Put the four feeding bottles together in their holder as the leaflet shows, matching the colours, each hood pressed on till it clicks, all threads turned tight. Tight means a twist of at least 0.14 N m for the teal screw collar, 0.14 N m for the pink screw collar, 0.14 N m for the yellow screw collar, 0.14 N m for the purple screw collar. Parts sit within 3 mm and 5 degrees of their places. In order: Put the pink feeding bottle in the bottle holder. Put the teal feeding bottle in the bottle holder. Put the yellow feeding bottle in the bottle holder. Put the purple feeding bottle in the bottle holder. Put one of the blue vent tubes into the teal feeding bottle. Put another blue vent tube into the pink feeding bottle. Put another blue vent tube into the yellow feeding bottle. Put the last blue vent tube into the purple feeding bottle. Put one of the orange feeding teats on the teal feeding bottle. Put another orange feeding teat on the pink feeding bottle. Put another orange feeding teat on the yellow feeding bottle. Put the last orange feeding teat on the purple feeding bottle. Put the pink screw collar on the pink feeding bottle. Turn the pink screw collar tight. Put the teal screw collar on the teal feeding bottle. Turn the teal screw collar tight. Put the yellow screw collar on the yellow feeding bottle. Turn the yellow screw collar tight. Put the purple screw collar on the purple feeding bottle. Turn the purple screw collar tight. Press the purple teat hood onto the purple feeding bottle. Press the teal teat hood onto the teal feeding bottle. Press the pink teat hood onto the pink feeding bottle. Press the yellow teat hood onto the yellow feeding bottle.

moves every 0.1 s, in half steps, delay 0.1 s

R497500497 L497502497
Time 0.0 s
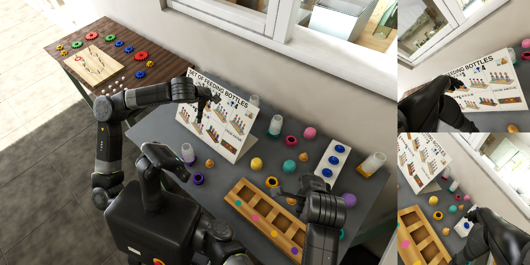C554 R561680315500600500538500593096t515488623i521606624m504606625r487607622l472604602e533669226 L488668401500600500462500408096t515512623i521394624m504394625r487393622l472396602e404648389

R497496497 L497496497
R495486496501500498500e518498500 L495484496501500498500e510498503
R495472493e530490499 L495468493e512492505
R495460493e534476497 L494456492e514480502
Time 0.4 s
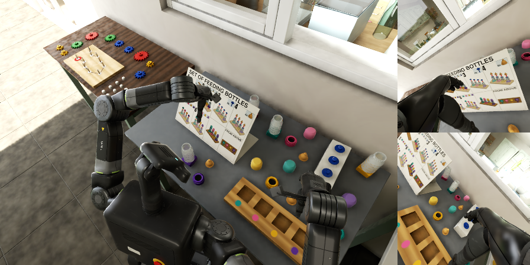C554 R560678314500600501538499593096t515488623i521606624m504606625r487607622l472604602e534669226 L488666401500600501462501408096t515512623i521394624m504394625r487393622l472396602e404648390

R497452495e530462499 L495450493e515472494
R497446497501500498500e527454502 L495446496e516468490
R497446500e523452501 L497448500502500501500e513464487
R497452500e518452500 L497454500e510462488
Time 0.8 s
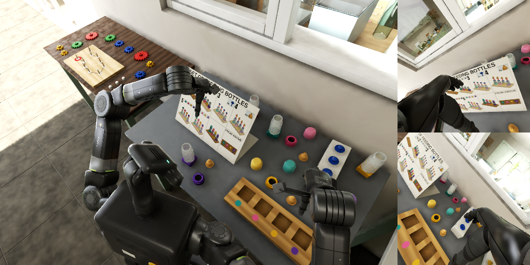C554 R560667313501600501538498593096t515488623i521606624m504606625r487607622l472604602e540663225 L487655399500600501462501408096t515512623i521394624m504394625r487393622l472396602e407643390

R497458500e516452500 L497458500e507462488
R497460500e514452499 L497460500e505462488
R497456500e513450500 L497456500e506460487
R497458500e513452500 L497460500e506462487
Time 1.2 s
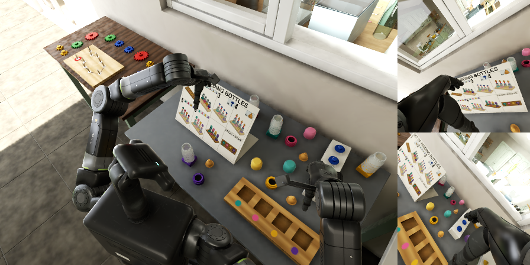C554 R560658313501600501538499593096t515488623i521606624m504606625r487607622l472604602e543654225 L487646400500600502462501408096t515512623i521394624m504394625r487393622l472396602e408636388

R497456500e513452500 L499458502e509462486
R499456502e512452502 L499458502e509462486
R499460502e512452502 L499460502e507464488
R499456502499500502500e510450503 L497458503498500499500e510462488
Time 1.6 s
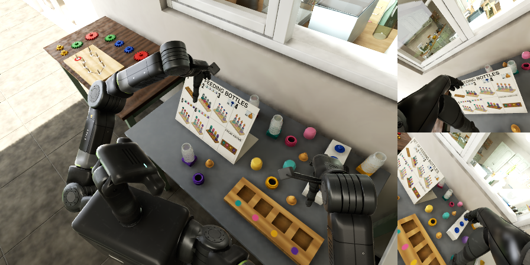C554 R560649314501600501538499593096t515488623i521606624m504606625r487607622l472604602e546645225 L487636400500600501462501408096t515512623i521394624m504394625r487393622l472396602e409629386

R497458503e510452503 L497462503e509464489
R497460503e510454503 L497462503e512464489
R497460503e510456503 L497462503e515466489
R499460502e512458505 L499462502e516470490
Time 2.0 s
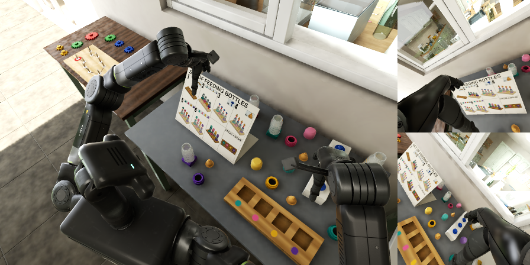C554 R560640314500600501538499593096t515488623i521606624m504606625r487607622l472604602e548636225 L487628400500600501462501408096t515512623i521394624m504394625r487393622l472396602e410623384

R500470503e512464505 L497472503e515476494
R500482503e512478505 L499486504e515488497
R497496503e509492508 L499498504499500502500e515500497
hold
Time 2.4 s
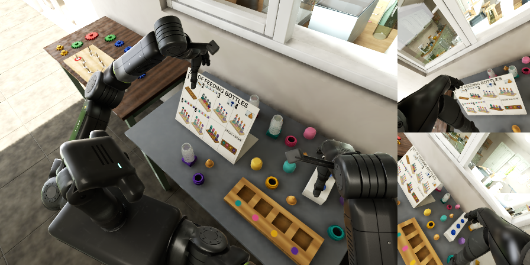C554 R561635314500600501538499593096t515488623i521606624m504606625r487607622l472604602e550629226 L488623401500600501462501408096t515512623i521394624m504394625r487393622l472396602e412620384

hold
hold
hold
hold
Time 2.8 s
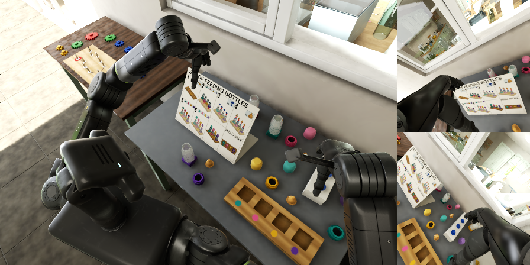C554 R561635315500600501538499593096t515488623i521606624m504606625r487607622l472604602e551630226 L488623401499600500462500408096t515512623i521394624m504394625r487393622l472396602e413621384

E505512
E515537
E526565
E532581
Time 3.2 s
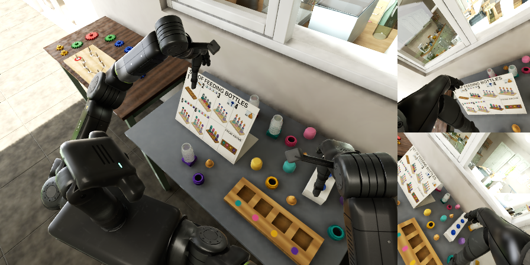C554 R560635315500600501538499593096t515488623i521606624m504606625r487607622l472604602e551630226 L488623401499600500462500408096t515512623i521394624m504394625r487393622l472396602e413621384

E530575
E520549
hold
hold
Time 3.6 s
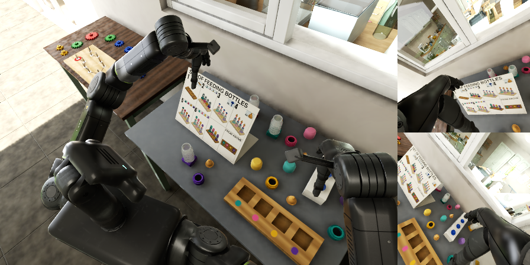C554 R560635315500600501538499593096t515488623i521606624m504606625r487607622l472604602e551630226 L488623401499600500462500408096t515512623i521394624m504394625r487393622l472396602e413621384

hold
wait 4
Rr500498500
Ri501500500m501500500r500475500l501490505
Ri502500500m502500500r501445484l504460505
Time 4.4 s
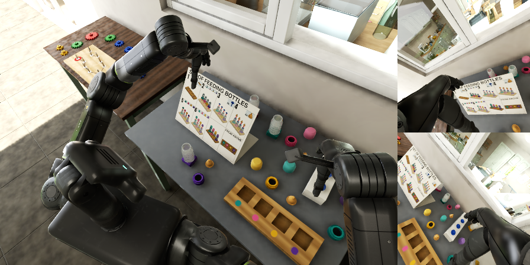C554 R560635315500600501538499593096t515488623i521606624m504606625r487605622l472604602e551630226 L488623401499600500462500408096t515512623i521394624m504394625r487393622l472396602e413621384

Ri502500500r502441459l507438483
Rr502462446l506448457
Rr501488462l503476456
Rr501499484l500498474
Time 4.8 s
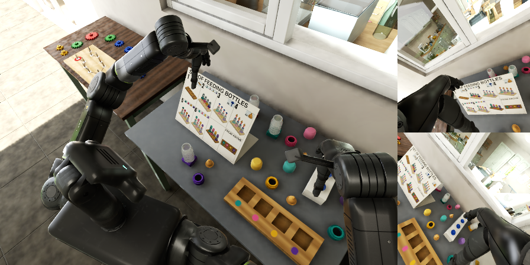C554 R560635315500600501538499593096t515488623i523606624m506606625r489540575l479538576e551630226 L488623401499600500462500408096t515512623i521394624m504394625r487393622l472396602e413621384

Rl500501491
Rr500500499l500501497 L496498501
Rr500500499l501500498 L492480499e497472487
L476468500502502499500e475456487
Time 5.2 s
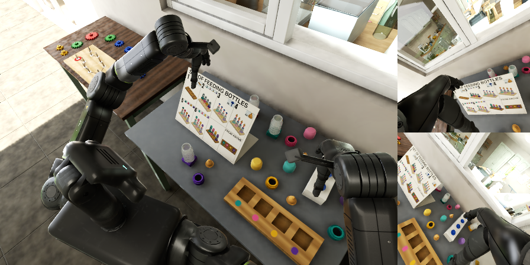C554 R560635315500600501538499593096t515488623i523606624m506606625r490540567l478539561e551630226 L488623401499600500462500408096t515512623i521394624m504394625r487393622l472396602e413621384

R497502500 L435484501502504499500e423460503
L392518501500506500500e371472517
L367544503499506498500e339482516
L361554502499508498500e345506511
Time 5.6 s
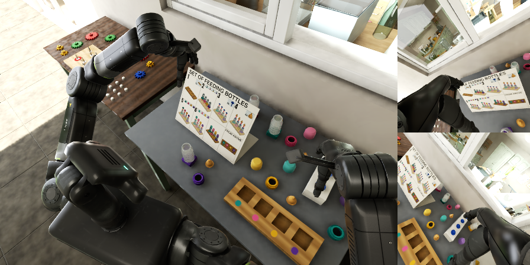C554 R561635314500600501538499593096t515488623i523606624m506606625r490540566l479539560e551630226 L474622401499600501459501409096t515512623i521394624m504394625r487393622l472396602e399615385

L365558501497510500500e356534509
L368560501498512501500e367550503
L368558501498512501500
L367558503498514501500
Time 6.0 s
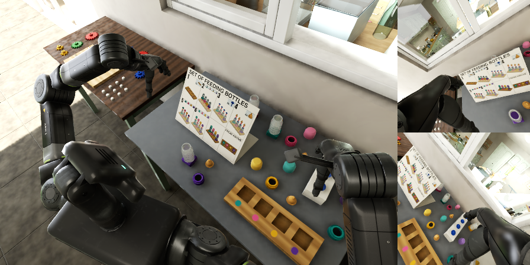C554 R560635315500600501538499593096t515488623i523606624m506606625r490540566l479539560e551630226 L447633402500600501453501412096t515512623i521394624m504394625r487393622l472396602e368620388

L364558502498514501500
L362558504498514501500
L364558502500514500500
L367558503499516498500
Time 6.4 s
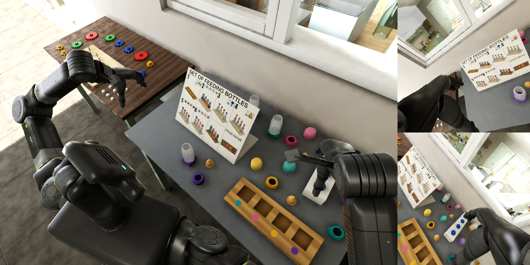C554 R560635315500600501538499593096t515488623i523606624m506606625r490540566l479539560e551630226 L421644403500600501445501417096t515512623i521394624m504394625r487393622l472396602e341634382

L367558503497514500500
L368558504498512501500
L368558504500510500500
L368558504500508500500
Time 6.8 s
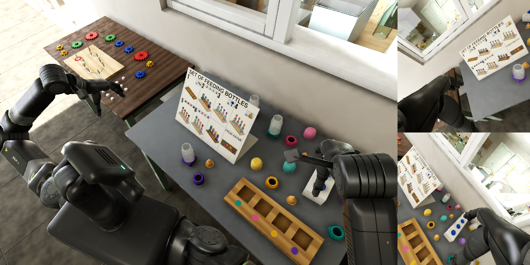C554 R560635314500600501538499593096t515488623i523606624m506606625r490540566l479539560e551630226 L394655403501600500437501422096t515512623i521394624m504394625r487393622l472396602e318647363

L371556504500506500500
L382552502500506500500
L408546504
L440538505500502503500e488508452
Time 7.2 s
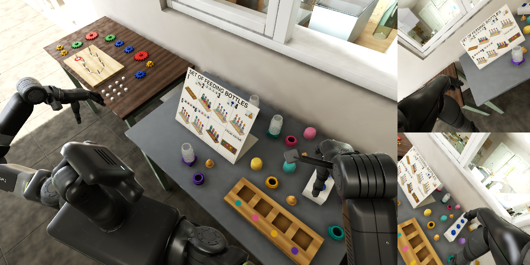C554 R560634314500600501538499593096t515488623i523606624m506606625r490540566l479539560e551630226 L370665404501600500434501425096t515512623i521394624m504394625r487393622l472396602e305652338

L471522504500502503500e495510483
L491510502
hold
hold
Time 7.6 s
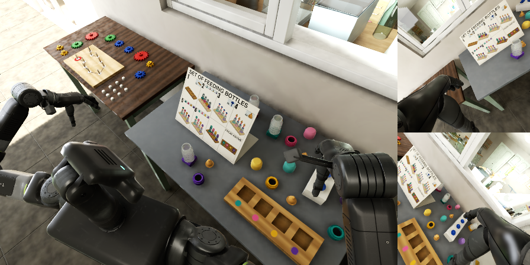C554 R560635315500600501538499593096t515488623i523606624m506606625r490540566l479539560e551630227 L364668404501600500433501426096t515512623i521394624m504394625r487393622l472396602e304653332

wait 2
R501504502
R503506503 L502506506
hold
R501506502
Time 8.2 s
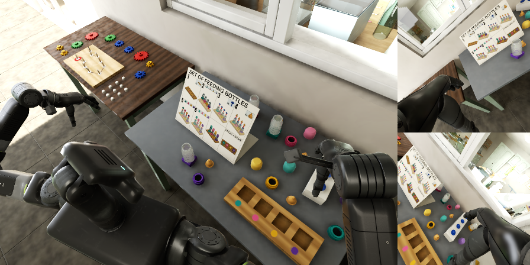C554 R560635315500600501538499593096t515488623i523606624m506606625r490540566l479539560e551630227 L364669405500600500433501426096t515512623i521394624m504394625r487393622l472396602e304653332

hold
L501502502
R501504502
B502500504
B508501515
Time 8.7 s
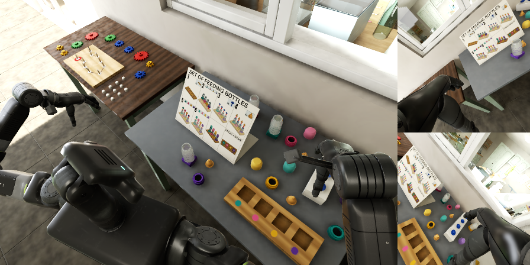C554 R560635314500600501538499593096t515488623i523606624m506606625r490540566l479539560e551631226 L364669405500600500433500426096t515512623i521394624m504394625r487393622l472396602e304653332

B517502530
B525503544
R503506510497500500500 B532505556
B537506565
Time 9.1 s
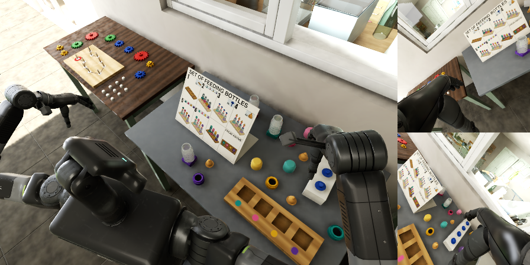C554 R559635330500600501530499595096t515488623i523606624m506606625r490540566l479539560e558630243 L357668404500600501439501421096t515512623i521394624m504394625r487393622l472396602e302653328

B540507572
B541507574
B540507572
B538506568
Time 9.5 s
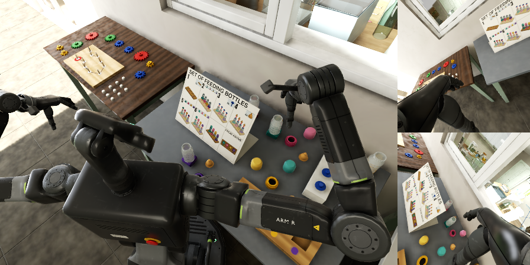C554 R551635372500600500510500599096t515488623i523606624m506606625r490540566l479539560e567630285 L338669404500600500456500410096t515512623i521394624m504394625r487393622l472396602e300653317

B534505561
B528504550
B521503537
B513502523
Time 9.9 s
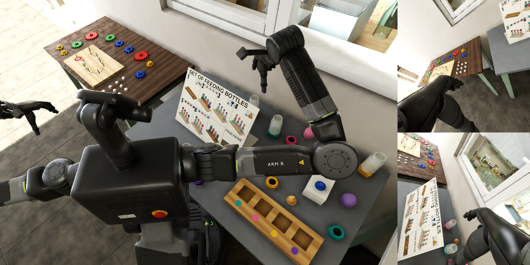C554 R537635407500600500492500600096t515488623i523606624m506606625r490540566l479539560e568630324 L321669399500600500473500404096t515512623i521394624m504394625r487393622l472396602e300653306

hold
hold
hold
hold
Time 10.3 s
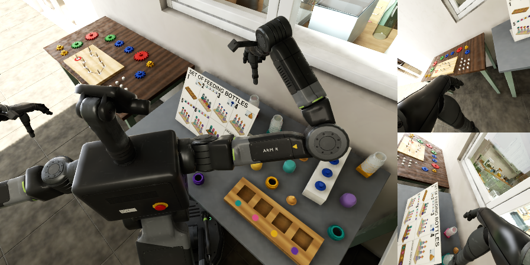C554 R532635414500600500488500599096t515488623i523606624m506606625r490540566l479539560e567630332 L317669397500600500477500403096t515512623i521394624m504394625r487393622l472396602e300653304

hold
hold
hold
hold
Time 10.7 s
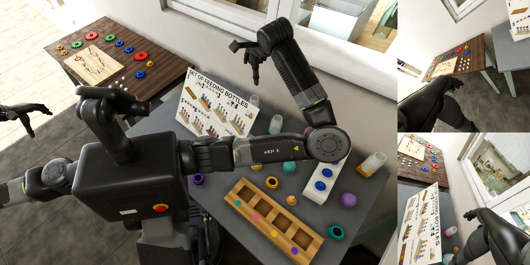C554 R532635414500600500488500599096t515488623i523606624m506606625r490540566l479539560e567630332 L317669397500600500477500403096t515512623i521394624m504394625r487393622l472396602e300653304

hold
R501486506500498500500t500504501i500493501m500496500
R503478516500494500500t500509501i500487501m500491500
R512518536500486500500t500511501i501486501m500488500
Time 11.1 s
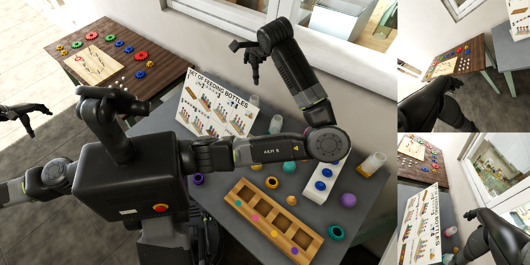C554 R532635413500600500488500599096t515488623i523605624m506606625r490540566l479539560e567630333 L317669397500600500477501403096t515512623i521394624m504394625r487393622l472396602e300653304

R520572555500478500500t500513500i501488500m500488500
R525610568498468500500t500512500i500490500m500488500e518568537
R525620570500460500500t500506500i500496500m500489500
R525622568500454500500t500506500i500497500m500495500
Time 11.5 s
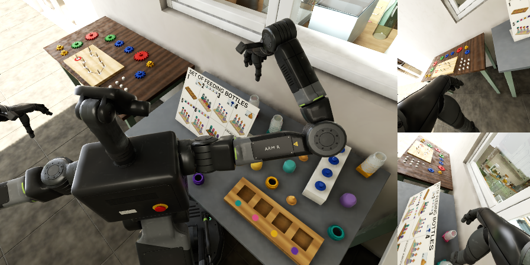C554 R536643423500600500474500597069t515504624i524586626m506590625r490540566l479539560e570637339 L317669397500600500477501403096t515512623i521394624m504394625r487393622l472396602e300653304

R523620567500448500500t500503500i500499500m501500500
R523622569500444500500t500510500i500495500m500498500r500500498l500500499
R521622571500442500500t500501500i500499500m500499500r499500500l500500499
R523620571502448500500t500507500i500496500m500494500r500500499
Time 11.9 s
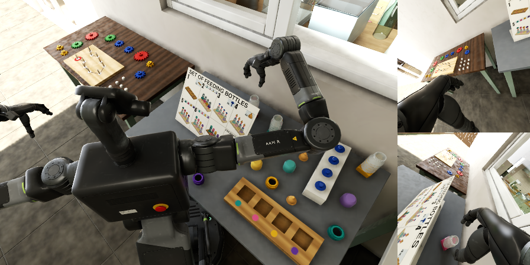C554 R541667436500600499443500582059t515510624i524583626m506585625r490540566l479539559e571645347 L317669397500600501477501403096t515512623i521394624m504394625r487393622l472396602e300653304

R523620569502456500500t500497500i500502500m500499500r500500501l500500501
R521620561502466500500
R515612550500474498500m500502500
R509588531502484498500
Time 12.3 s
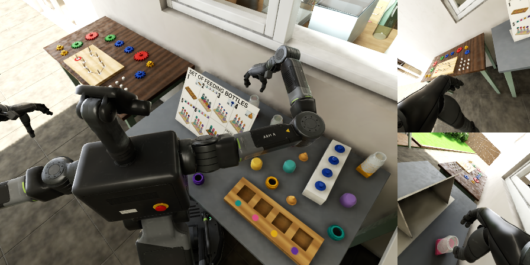C554 R545687448499600500422499562054t515513624i524582626m506582625r490540565l479539559e568658362 L317669397500600500477500403096t515512623i521394624m504394625r487393622l472396602e300653304

R503564514502490498500
R502534502
R500514500
R500502500500500500500
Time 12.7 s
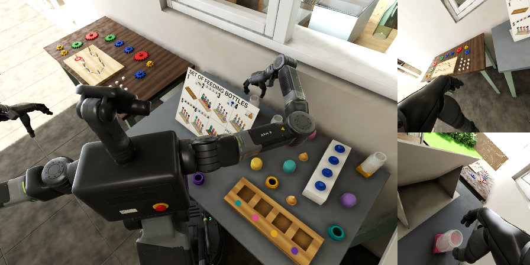C554 R547704453500600500415500553058t515510624i524583626m506583625r490540566l479539560e566664367 L317669397500600500477500403096t515512623i521394624m504394625r487393622l472396602e300653304

hold
hold
R498518502t500506500i500495500m500495500
R499534504
R498542502i500495500m500495500
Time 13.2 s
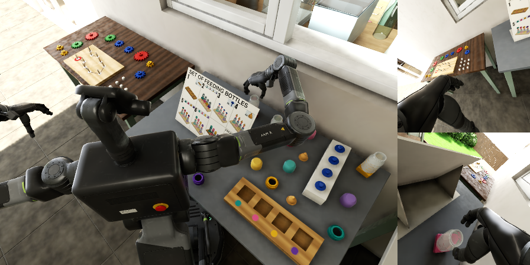C554 R547705453500600500415500553056t515511624i524583626m506582625r490540566l479539560e566665367 L317669397500600500477500403096t515512623i521394624m504394625r487393622l472396602e300653304

R500538502t500504500i500495500m500495500
R500524500t500504500i500494500m500495500
Ri500494500m500495500
Rt500504500i500494500m500495500
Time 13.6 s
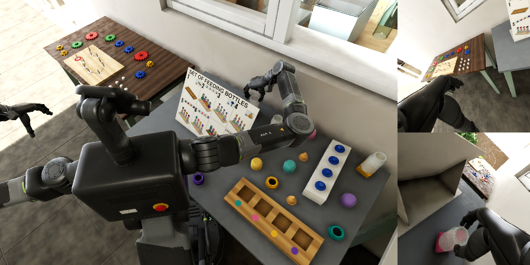C554 R547712453500600500415500553043t515517624i524575626m506575625r490540566l479539560e566666367 L317669397500600500477500403096t515512623i521394624m504394625r487393622l472396602e300653304

Rt500504500i500494500m500495500
Rt500499500i500494500m500495500
Rt500499500i500499500m500495500
Rm500495500
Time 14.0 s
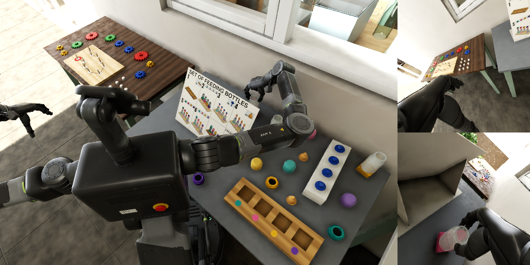C554 R547712453500600500415500553036t515519625i524570626m506569625r490540566l479539560e566666367 L317669397500600500477500403096t515512623i521394624m504394625r487393622l472396602e300653304

Rm500495500
Rt500509499i499494499m500497499r500500499l500500499
Rt501516497i499491498m500495497r500500497l501500497
Rt501521495i499489497m500493496
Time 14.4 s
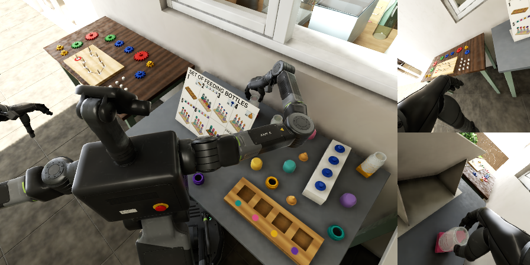C554 R547712453500600500415500553035t515517625i524569626m506566626r490540566l478539560e566666367 L317669397500600500477500403096t515512623i521394624m504394625r487393622l472396602e300653304

Rt501520496r500500497l501501497
Rt501515497i499492498m500494498r500500497l501500497
Rl501500498
R498500500r500500497l500500498
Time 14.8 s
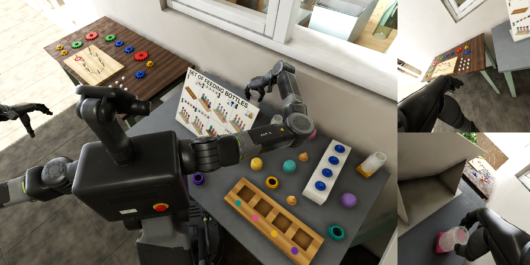C554 R547712453500600500415500553033t515519624i524568626m506566625r490540562l479540556e566666367 L317669397500600500477500403096t515512623i521394624m504394625r487393622l472396602e300653304

Rl500500498
hold
Rr500501498l500501498
hold
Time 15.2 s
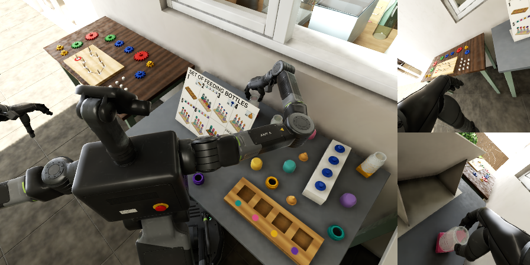C554 R547712453500600500415500553033t515519624i524568626m506566625r490540559l479539553e566666367 L317669397500600500477500403096t515512623i521394624m504394625r487393622l472396602e300653304

R500490502
R500470502r500501499l500501499
R498436502500498500500
R498402500500496500500
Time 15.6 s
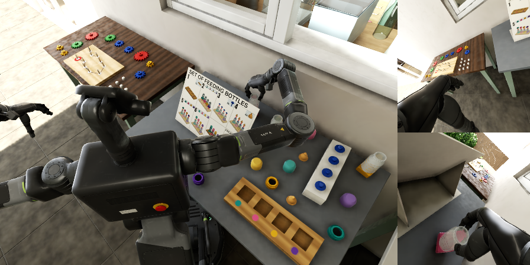C554 R547708453500600500415500553033t515519624i524568626m506566625r490541557l478541552e566666367 L317669397500600500477500403096t515512623i521394624m504394625r487393622l472396602e300653304

R498376500500494500500r499501499l500501499
R500364500500492500500t502517497i499490498m500493498
R500362500498492500500t502519496i498489497m500492497r500501499
R498362500498490500500t502521496i498488497m499491497r500501499e470466568
